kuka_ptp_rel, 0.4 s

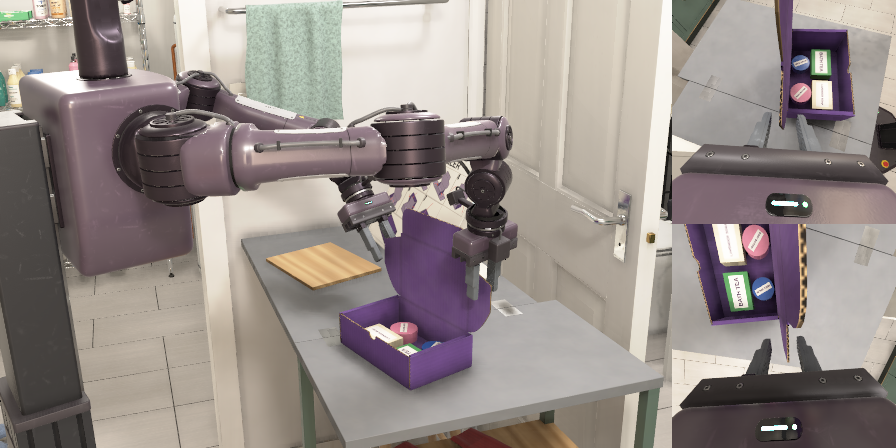R joints 93 39 -103 71 -71 10 33, 603 -241 171, 9 14 -99, 100 1 10, 36. L joints 89 31 -110 73 -38 28 50, 604 50 152, 7 -62 -78, -100 0 -9, 36. Torso joints 806. Base. Camera -266 -1158 716, 50 81 -32, 84 -54 -4

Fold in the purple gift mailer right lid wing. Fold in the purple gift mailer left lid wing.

R: PTP_REL {A1 -0.07, A2 -0.12, A3 0.06, A4 -0.28, A5 -0.12, A6 0.13, A7 0.20}
R: GRIP(0.0)
L: PTP_REL {A1 -0.11, A2 -0.01, A3 0.03, A4 -0.02, A5 0.06, A6 -0.03, A7 0.02}
L: GRIP(0.0)
